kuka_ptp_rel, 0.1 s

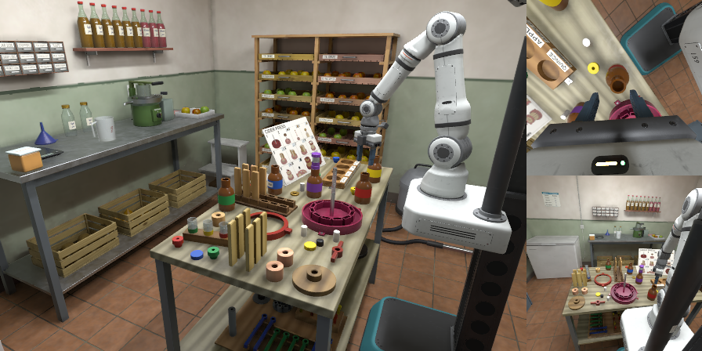R joints 20 7 140 0 33 -77, 361 -112 191, 0 0 -100, -84 54 0, 56. Torso joints 518. Base. Camera 135 1318 647, 42 -84 -35, -90 -45 0

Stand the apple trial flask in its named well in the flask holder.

PTP_REL {A1 0.25, A2 0.61, A3 0.21, A4 0.59, A5 -0.48, A6 -0.99}
